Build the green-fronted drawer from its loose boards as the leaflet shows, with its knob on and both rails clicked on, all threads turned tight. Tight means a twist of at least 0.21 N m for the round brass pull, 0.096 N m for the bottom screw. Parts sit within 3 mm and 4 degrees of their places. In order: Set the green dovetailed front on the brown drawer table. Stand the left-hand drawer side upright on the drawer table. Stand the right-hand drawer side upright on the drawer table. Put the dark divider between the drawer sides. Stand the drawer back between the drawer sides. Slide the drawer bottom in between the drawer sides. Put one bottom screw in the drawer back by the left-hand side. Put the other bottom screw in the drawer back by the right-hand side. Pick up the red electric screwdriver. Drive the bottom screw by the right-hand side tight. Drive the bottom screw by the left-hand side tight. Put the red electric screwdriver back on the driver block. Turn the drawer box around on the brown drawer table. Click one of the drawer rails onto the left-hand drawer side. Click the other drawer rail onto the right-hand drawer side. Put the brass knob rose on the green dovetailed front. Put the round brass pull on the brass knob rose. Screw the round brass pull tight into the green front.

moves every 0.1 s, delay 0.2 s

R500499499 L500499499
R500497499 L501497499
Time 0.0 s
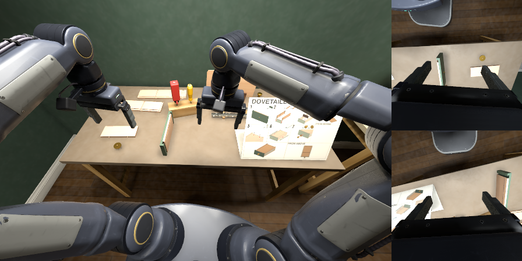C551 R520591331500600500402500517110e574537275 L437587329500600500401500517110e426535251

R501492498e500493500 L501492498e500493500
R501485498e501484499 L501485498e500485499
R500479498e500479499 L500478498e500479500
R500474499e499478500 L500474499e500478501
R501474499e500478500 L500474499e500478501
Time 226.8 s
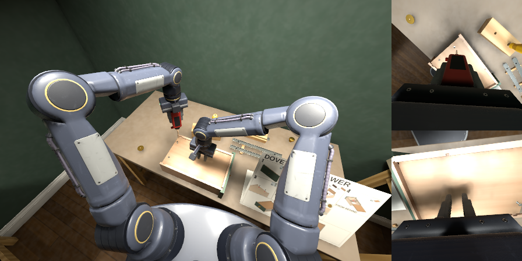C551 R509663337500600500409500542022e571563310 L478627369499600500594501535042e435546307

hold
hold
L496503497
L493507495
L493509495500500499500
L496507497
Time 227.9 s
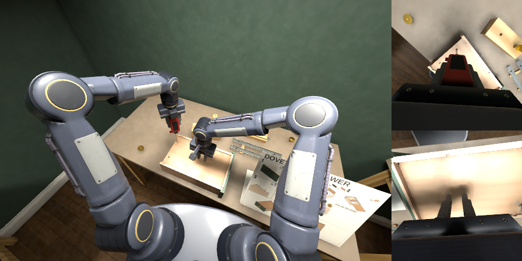C551 R510663337500600500409500542022e571563310 L475635368500600500594500535042e433547308

L501506498
L500507498
L500507498
L500507498
L500508498
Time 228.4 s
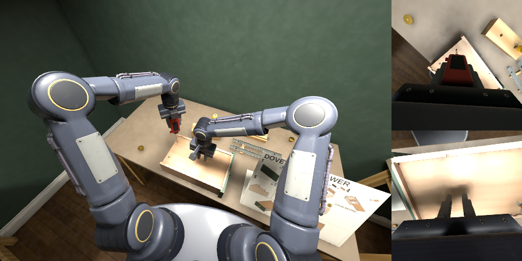C551 R510663337500600500409500542022e571563311 L475635369500600500593500536042e434547309

hold
hold
L500508498
hold
hold
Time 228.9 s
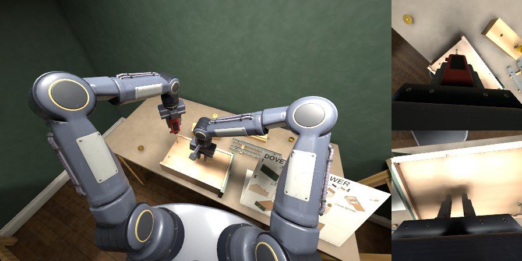C551 R510663337500600500409500542022e571563311 L475635369500600500593500536042e434547309

hold
hold
hold
hold
hold
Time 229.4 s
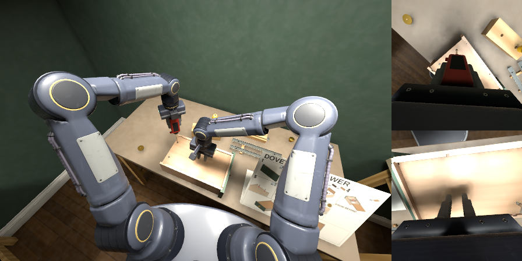C551 R510663337500600500409500542022e571563311 L475636369500600500593500536042e434547309

hold
hold
hold
L501504497
hold
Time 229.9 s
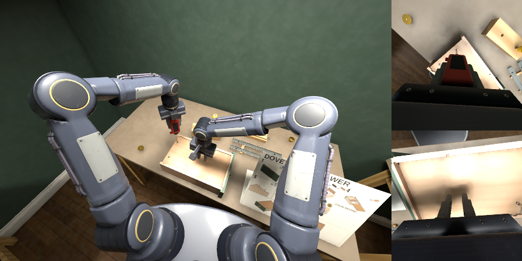C551 R510663337500600500409500542022e571563310 L475637369500600500593500536042e434547309

L501504498
L500505498
hold
L500505498
L501506498
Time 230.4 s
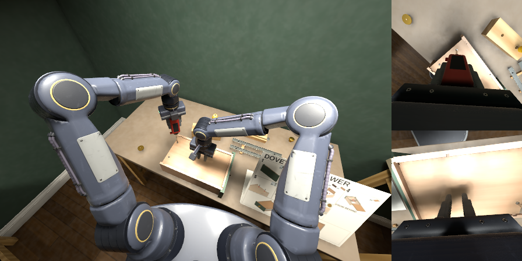C551 R510663337500600500409500542022e571563310 L475637369500600500593500536042e434547310

hold
L500506498
L500506498
L500506497
L501507497
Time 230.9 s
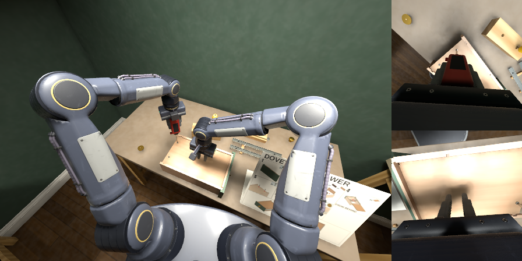C551 R510663337500600500409500542022e571563311 L475637369500600500593500536042e434548310

hold
L500507498
hold
hold
hold
